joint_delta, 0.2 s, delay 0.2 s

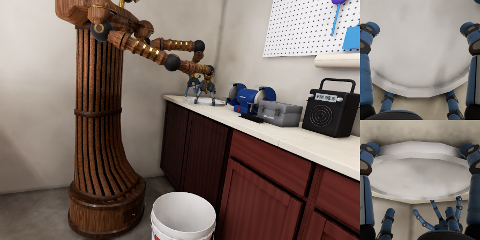R joints -24 71 -73 52 -95 60 99, 579 518 1033, -13 57 -81, -83 39 41, 195, tips 0 -109 179, 109 1 179, 0 109 179, -109 0 179. L joints 23 97 115 100 -80 -94 -24, 444 712 1029, 43 -30 -85, 8 -93 37, 195, tips 0 110 179, 110 0 179, 1 -109 179, -108 1 180. Torso joints 430. Camera 990 -1305 1207, -32 93 -21, 93 34 11

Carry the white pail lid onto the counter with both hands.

R504501499508499499506486t500514504i491499503m500500500r500500500 L499501497503502495499480t500500500m499527507r506498502 T499
